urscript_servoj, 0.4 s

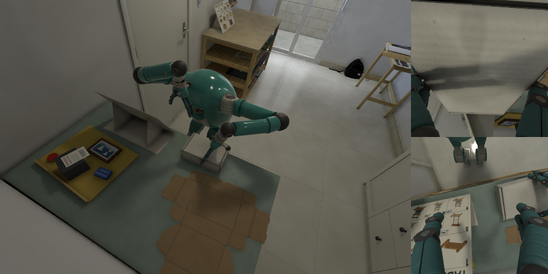R joints 145 30 -53 86 116 -115 9, 365 66 1090, 0 0 -100, 0 100 0, 126, tips 0 -75 146, 12 74 147, -12 74 147. L joints 133 115 -90 129 -60 75 52, 389 287 907, 7 -34 -94, 98 20 0, 126, tips 0 90 137, 12 -93 134, -12 -89 137. Torso joints 328. Base. Camera 975 615 1794, -56 -34 -75, -59 81 7
servoj([2.5330, 0.5263, -0.9328, 1.5073, 2.0219, -2.0098, 0.1649]) # right
rq_move(0) # right
set_thumb([0.000, -0.075, 0.146]) # right
set_index([0.012, 0.074, 0.147]) # right
set_middle([-0.012, 0.074, 0.147]) # right
servoj([2.3131, 2.0130, -1.5667, 2.2577, -1.0411, 1.3033, 0.9029]) # left
rq_move(0) # left
set_thumb([0.000, 0.090, 0.137]) # left
set_index([0.012, -0.093, 0.134]) # left
set_middle([-0.012, -0.089, 0.137]) # left
set_torso([0.328])
set_base([0.000, 0.000, 0.0000])

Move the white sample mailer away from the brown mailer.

servoj([2.3185, 2.0119, -1.5576, 2.2530, -1.0337, 1.3151, 0.9059]) # left
set_thumb([0.000, 0.084, 0.139]) # left
set_index([0.012, -0.087, 0.138]) # left
set_middle([-0.012, -0.082, 0.141]) # left
